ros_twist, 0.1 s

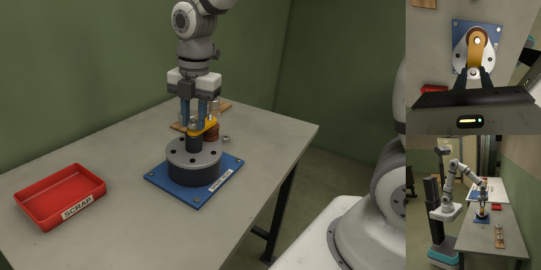R 472 67 156, 1 0 -100, -92 -40 -1, 29. Base. Camera 73 395 432, 64 -57 -52, -66 -75 2

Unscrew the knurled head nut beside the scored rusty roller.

twist: {linear: {x: 0.000, y: 0.000, z: 0.000}, angular: {x: -0.02, y: 0.05, z: 2.21}}
gripper: {position: 0.024}
cmd_vel: {linear: {x: 0.000, y: 0.000}, angular: {z: 0.00}}
